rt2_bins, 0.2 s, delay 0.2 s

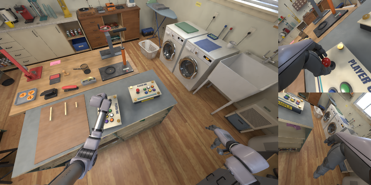R 398 -421 194, 0 0 -100, 100 0 0, 96, tips 15 -12 123, 26 105 124, 5 106 125, -16 106 122, -40 102 103. L 549 383 109, 0 -1 -100, -88 -48 0, 39, tips 15 -20 125, 23 -74 125, 5 -74 125, -11 -40 66, -27 -38 60. Base. Head 11 57. Camera 228 14 855, 53 11 -84, 20 -98 0

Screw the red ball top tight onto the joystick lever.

0 128 128 128 128 128 128 0 128 128 128 128 128 128 128 128 128 128 128 128 128 128 128 128 128 128 128 128 206 150 128 128 128 128 128 128 128 128 128 128 128 128 128 128 128 128 128 128 128 128
